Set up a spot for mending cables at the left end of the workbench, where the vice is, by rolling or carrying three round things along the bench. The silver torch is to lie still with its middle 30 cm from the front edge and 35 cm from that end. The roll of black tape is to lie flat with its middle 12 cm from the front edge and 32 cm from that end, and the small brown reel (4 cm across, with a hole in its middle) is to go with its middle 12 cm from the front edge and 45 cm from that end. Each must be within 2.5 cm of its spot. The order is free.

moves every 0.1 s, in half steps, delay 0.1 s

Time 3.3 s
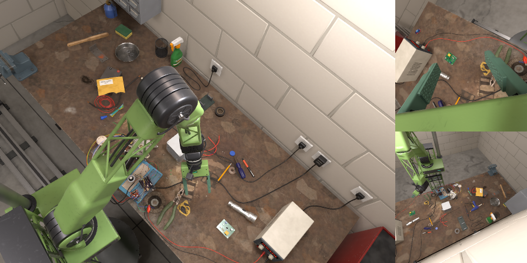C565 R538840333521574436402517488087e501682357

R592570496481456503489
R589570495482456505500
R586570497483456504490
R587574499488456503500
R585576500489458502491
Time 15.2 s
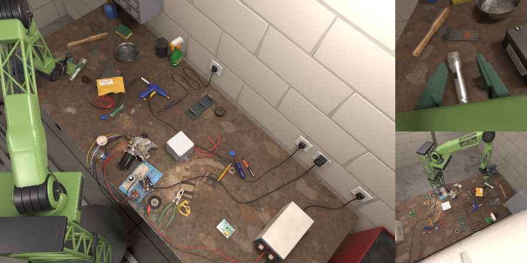C565 R370891536537560571589500454054e350739475

R597466459500520500500
R594476461500516500500
R584484465500512500500
R560490476499508498500
R529496489
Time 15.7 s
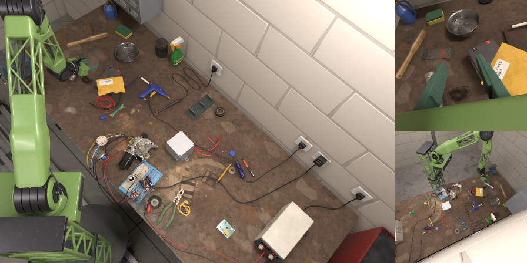C565 R395882526547560565581501441054e366729472

R505500497500502500500
hold
hold
B498498497
R498500501 B494494488
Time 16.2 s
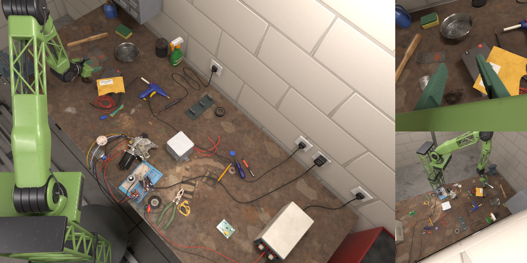C565 R398882524548560564579500439054e368729472

B487487475
B479480462
B472473450
B469467440
B466461433
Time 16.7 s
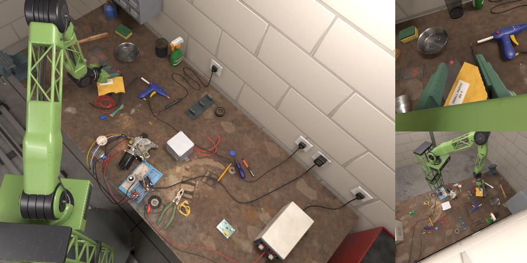C565 R429882513555560558572500431054e394729464

B465456428
B466452425
B469450423
B473449425
B477451430
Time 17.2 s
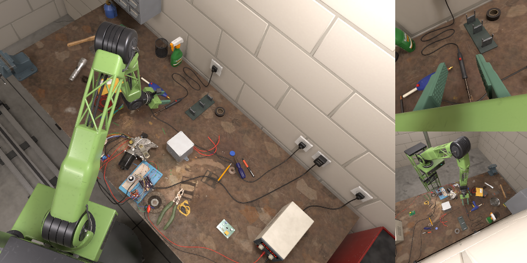C565 R506882472568560541551500414054e459729434

B481455436
B486460444
B491467455
B494476467
B497486480
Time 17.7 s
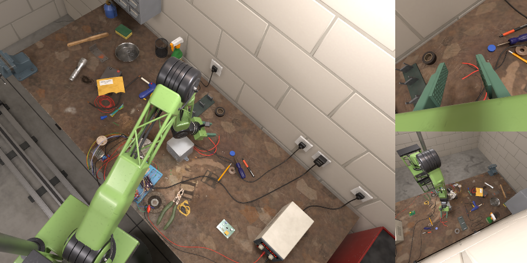C565 R566882427576560525531501405054e511728401

B499495492
hold
hold
hold
hold
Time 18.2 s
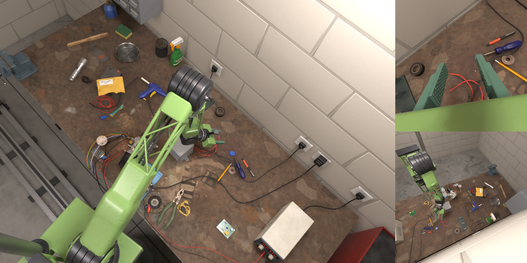C565 R573881420577560522527500404054e518728395

hold
R501500494
R517504470500504500500
R532508442500510500500
R543514418500514500500
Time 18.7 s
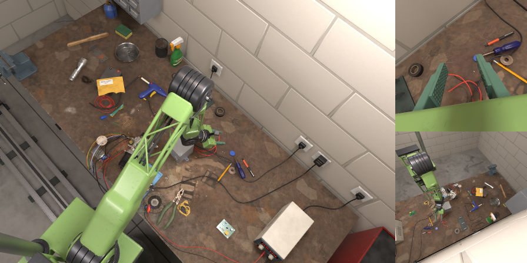C565 R575882417577560521526500403054e520729394

R546518409500518500500
R547530406500522500500
R543544411499522498500
R536566427499520498500
R526578448500518500500
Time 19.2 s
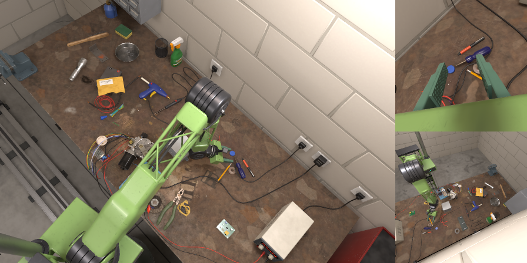C565 R587889393580560508509500400054e535735387

R514578470500512500500
R504564488
R501538497
hold
hold
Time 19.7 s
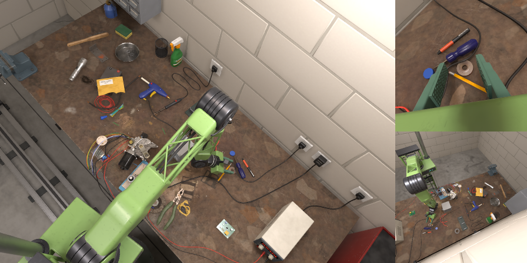C565 R591906386580560500500500400054e544753390

hold
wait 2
R498500501
R499500503
hold
hold
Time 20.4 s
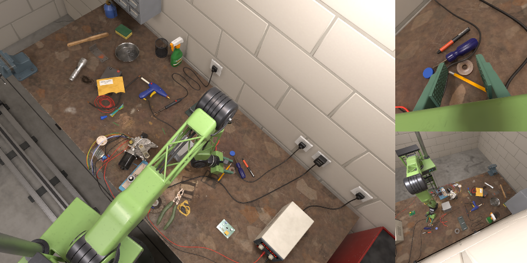C565 R591906386580560500500500400054e544753390

hold
R509522499500506500500
R518544498499510498500
R521554499499508498500
R518548498500504500500
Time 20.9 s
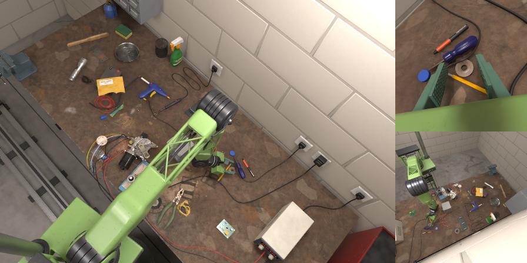C565 R593912386580559497496500400054e545757392

R515534498
R511524498
R504510500
R500502500
R498500501500500500484
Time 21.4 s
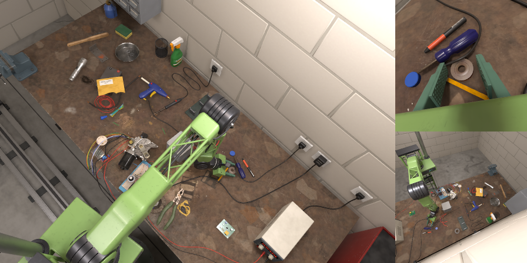C565 R596919386580559496495500400054e549766392

hold
R500502500
hold
hold
R500502500500500500494
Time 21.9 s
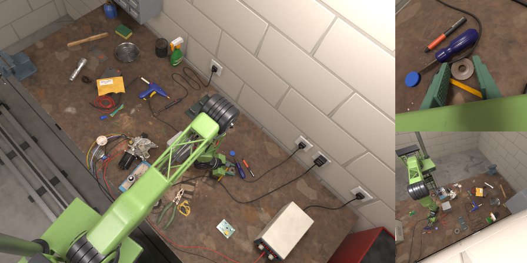C565 R596919386580559496495500400042e548766392

hold
hold
R492486488
R486468478
R489440483500498500500
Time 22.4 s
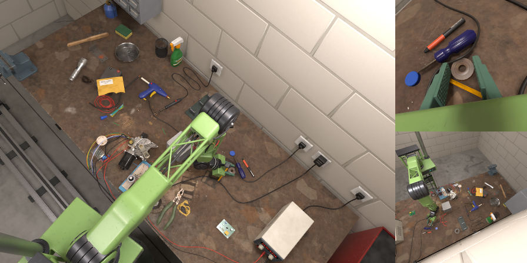C565 R595917384580559496495500400042e548765392

R496418498500496500500
R496406509498492501500
R491406520498488501500
R483418544500484500500
R474432567500482500500
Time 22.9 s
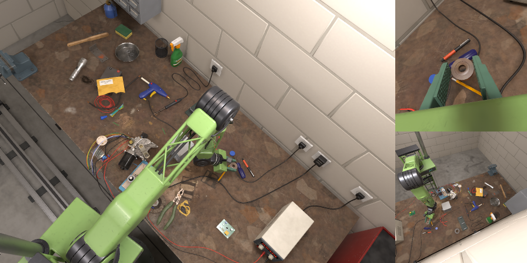C565 R593895386580560502502499400042e543744386

R467448583500482500500
R464462589500482500500
R463474595502482499500
R460482594502484499500
R463488583500488500500
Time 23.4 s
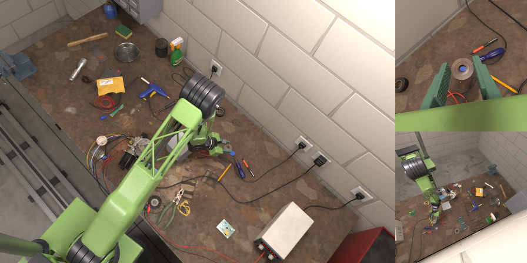C565 R583883409579559515519500402042e528731390

R471490570500492500500
R484494541501494502500
hold
hold
R500500500
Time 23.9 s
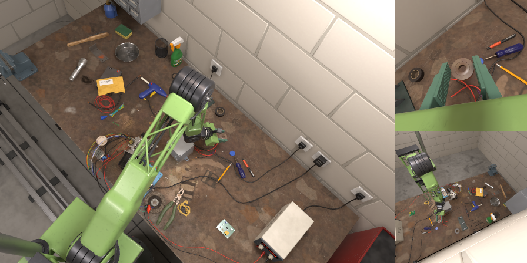C565 R578882421578560520524500403042e519729395

hold
hold
B500501502
B501501509
B501501520
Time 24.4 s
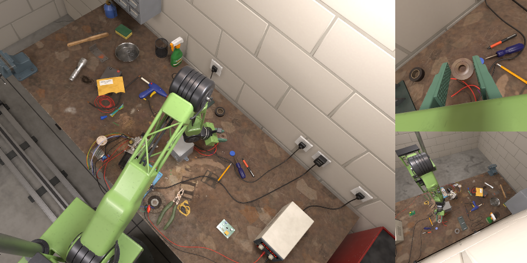C565 R577882422578560520525500403042e519729395

B500502531
B500503541
B501504550
B502505557
B502505564
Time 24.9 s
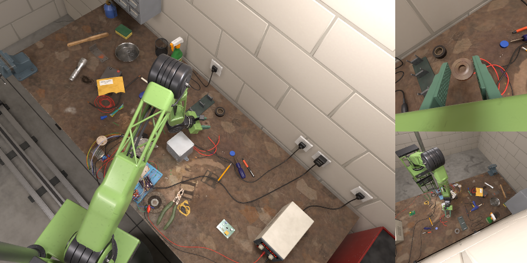C565 R551882443574560531539500408042e500729406

B502505570
B502506575
B502506578
B503506580
B504505581
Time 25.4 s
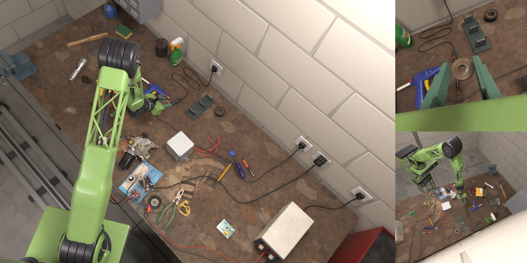C565 R494882472563560550562500422042e456729423

B504505579
B504505577
B504505573
B504504568
B504503561
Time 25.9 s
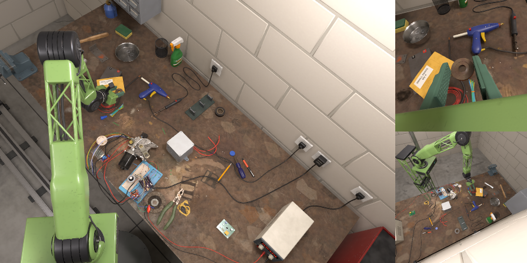C565 R429882485546560566582500443042e406729427

B503502553
B503502545
B502502536
B502501525
B501500515
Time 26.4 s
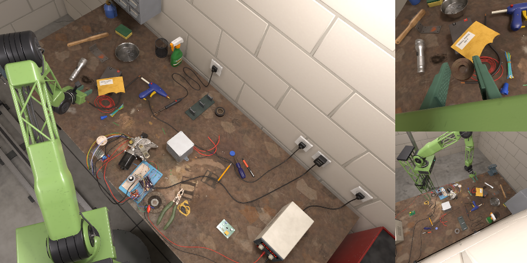C565 R388882484534560573591500458042e374729423

hold
hold
hold
hold
hold
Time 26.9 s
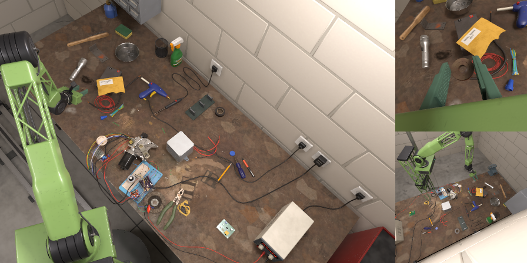C565 R385882484533560573591500459042e370729422

hold
hold
R468504506500496500500
R435510513500492500500
R410520519500486500500
R404528521500482500500
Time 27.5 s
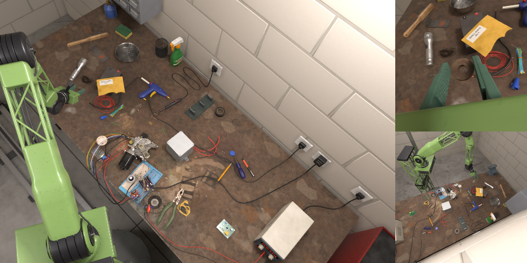C565 R378882485531560574592500462042e365731421

R404540521500480500500
R409552520500478500500
R425570517500478500500
R440582514501480502500
R460590509501486502500
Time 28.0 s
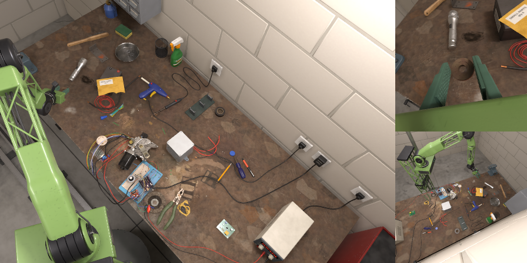C565 R354895491517560578598499479042e352743423

R478590502500492500500
R491576501500496500500
R497556499
R500538500
R500524500
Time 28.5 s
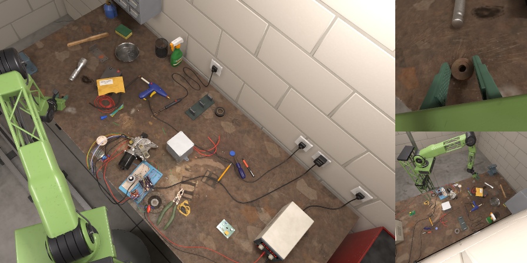C565 R348916492511559580599500486042e347763429

R500512500
hold
hold
hold
R502500499500500500512
hold
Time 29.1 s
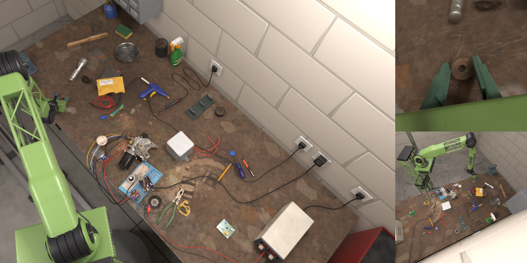C565 R348919492511559580599500486042e346767430

R500500500
hold
R500488500
R500466500
R502438503500500500512
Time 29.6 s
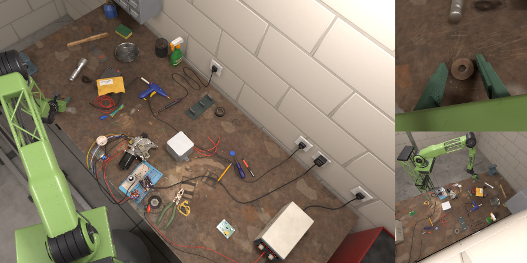C565 R348918492511559580599500486054e346766430

R506414506
R516404514500502500526
R527404528500504500500
R541416542502506499500
R553428554503506501500
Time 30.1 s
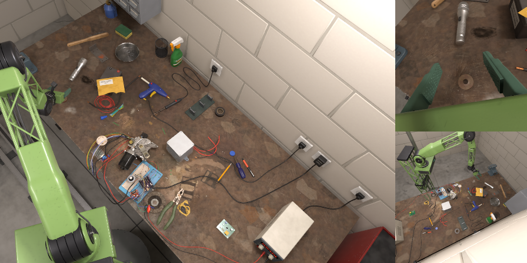C565 R351897495512559580599500485080e353746424

R561444563503504501500
R570460569502504499500
R567474569502504499500
R560484561503504501500
R544490543
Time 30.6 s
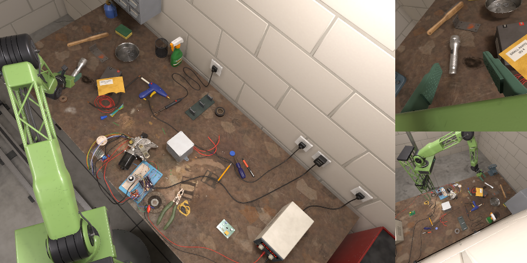C565 R368883512516558580598500480080e369737426

R522496519
R502498503
hold
hold
hold
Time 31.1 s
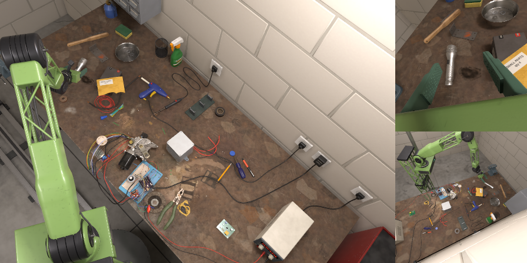C565 R373881518516557580598500480080e374737428

hold
R502500499
hold
hold
hold
B497499496
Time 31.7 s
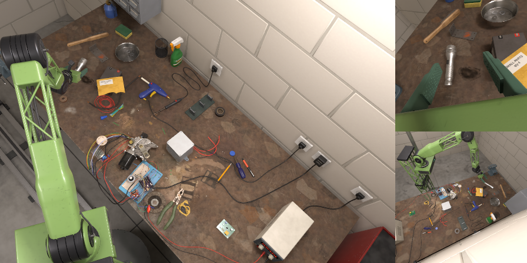C565 R374881517517557580598500480080e374737428

B490495486
B479488471
B468482456
B458476444
B453470436
